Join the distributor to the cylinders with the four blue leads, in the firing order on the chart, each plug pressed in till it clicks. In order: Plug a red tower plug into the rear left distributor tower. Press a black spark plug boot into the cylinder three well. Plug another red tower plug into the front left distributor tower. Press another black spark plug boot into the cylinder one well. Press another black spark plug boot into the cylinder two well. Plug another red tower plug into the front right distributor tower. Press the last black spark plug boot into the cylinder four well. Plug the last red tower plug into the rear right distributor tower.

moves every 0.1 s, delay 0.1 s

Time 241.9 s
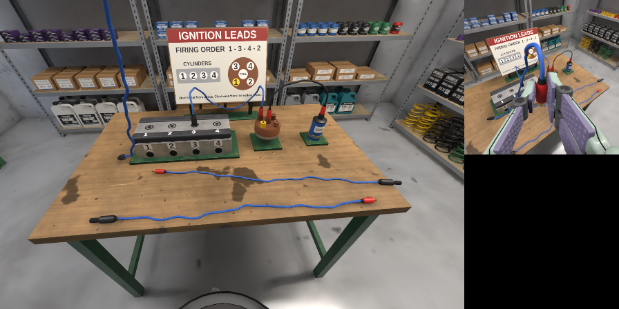C541 R446488314543544579588500452015e416547238 E494542

hold
hold
hold
hold
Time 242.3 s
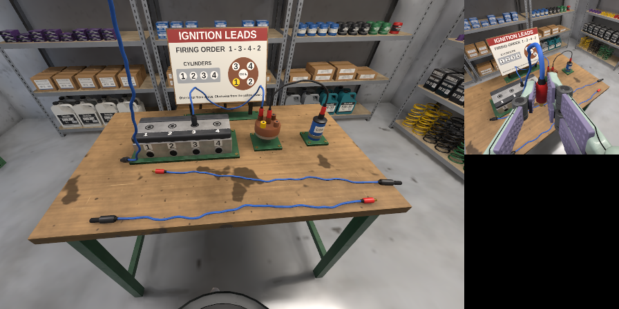C541 R446488314544544579588500452015e416547238 E494542

hold
hold
hold
hold
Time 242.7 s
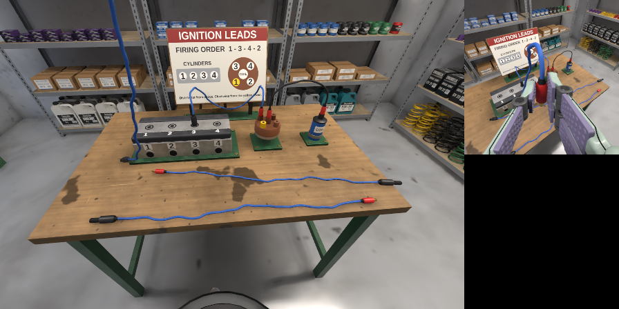C541 R446488314544544579588500452015e416547238 E494542

hold
hold
R504511507
R509523516499500501500
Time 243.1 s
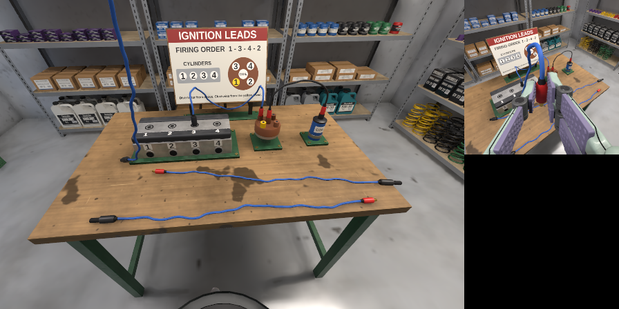C541 R446488314543544579588500452015e416547239 E494542

R513533523498501501500
R515538527498501501500
R517541529499501501500
R519542529499500501500
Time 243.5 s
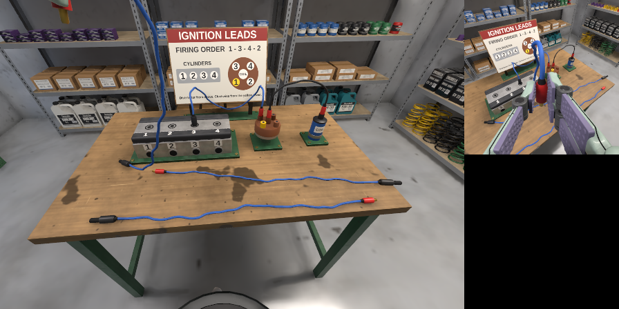C541 R452503325543546577587500451015e413555241 E494542

R520541529498500501500
R521540529
R523539530499500501500
R524538530499499501500
